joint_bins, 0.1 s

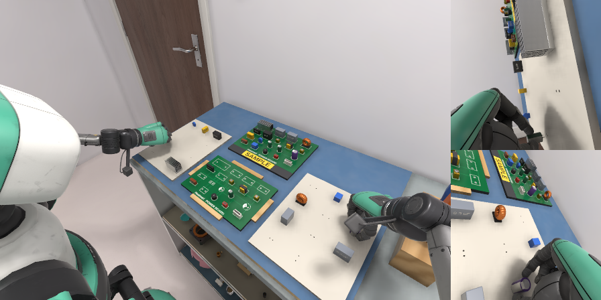R joints 124 70 -113 88 117 -52 -37, 601 -338 45, 0 -1 -100, 71 71 0, 14, tips 15 27 125, 15 67 125, 6 44 74, -10 40 66, -22 39 59. L joints 114 94 -115 140 10 -48 19, 525 327 52, 60 56 -58, -72 69 -8, 3, tips 15 -31 124, 16 -53 125, 6 -45 63, -10 -43 56, -22 -41 51. Torso joints 126. Base. Camera 219 -349 551, 51 57 -64, 69 -72 -10

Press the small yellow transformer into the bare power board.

128 128 128 128 128 128 128 36 128 128 128 128 128 128 128 128 128 128 128 128 128 128 128 128 128 128 128 128 128 128 0 128 128 128 128 128 128 128 128 128 128 128 128 128 128 128 128 128 128 128
